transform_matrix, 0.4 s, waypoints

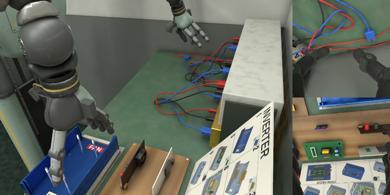R 474 -281 215, 0 0 -100, 0 100 0, 126, tips 0 -75 145, 23 74 147, 0 74 147, -23 74 147. L 471 516 147, 23 26 -94, -85 52 -7, 35, tips 0 27 145, 23 -102 129, 0 -25 146, -23 -103 129. Base. Camera 759 -521 567, -38 73 -57, 91 42 -7
right matrix: -1.000 0.000 -0.003 0.474 0.000 1.000 -0.001 -0.281 0.003 -0.001 -1.000 0.215; gripper: 0.126; thumb: 0.000 -0.075 0.145; index: 0.023 0.074 0.147; middle: 0.000 0.074 0.147; ring: -0.023 0.074 0.147
left matrix: -0.467 -0.852 0.235 0.471 -0.814 0.519 0.261 0.516 -0.345 -0.069 -0.936 0.147; gripper: 0.035; thumb: 0.000 0.027 0.145; index: 0.023 -0.102 0.129; middle: 0.000 -0.025 0.146; ring: -0.023 -0.103 0.129
base: 0.000 0.000 0.000

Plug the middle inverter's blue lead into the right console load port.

right matrix: -1.000 0.000 -0.002 0.474 0.000 1.000 -0.001 -0.281 0.002 -0.001 -1.000 0.215
left matrix: -0.181 -0.974 0.136 0.443 -0.922 0.216 0.322 0.578 -0.343 -0.067 -0.937 0.104; thumb: 0.000 0.027 0.144; ring: -0.023 -0.102 0.129
